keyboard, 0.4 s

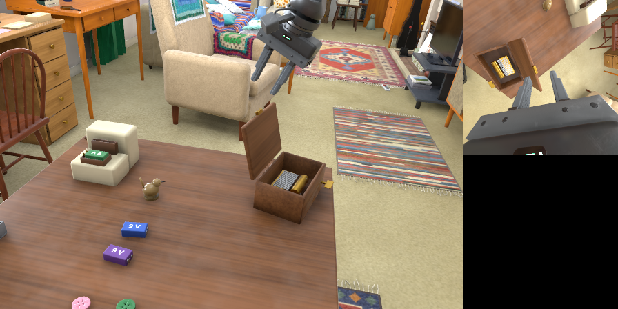R 84 249 739, -35 92 18, -81 -39 44, 38. Camera 511, 3 50 87, 100 -5 0

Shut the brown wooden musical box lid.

> a6 f47 w9 l1
